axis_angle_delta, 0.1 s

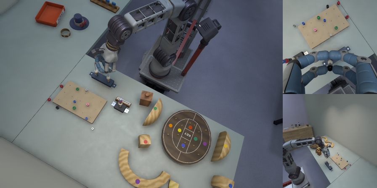R 729 -220 983, 33 -20 -92, -52 -85 0, 0, tips 18 -8 130, 18 5 130, -18 12 131, -18 -13 131. Base. Camera 1119 85 1781, -41 -8 -91, -45 89 12

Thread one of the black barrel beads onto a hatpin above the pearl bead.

position: -0.8 0.5 -0.6; rotation: 0.42 0.89 0.20 0.1; thumb: 0.0 0.1 0.0; index: 0.0 -0.3 -0.1; middle: 0.0 -0.3 -0.2; ring: 0.0 0.3 -0.2
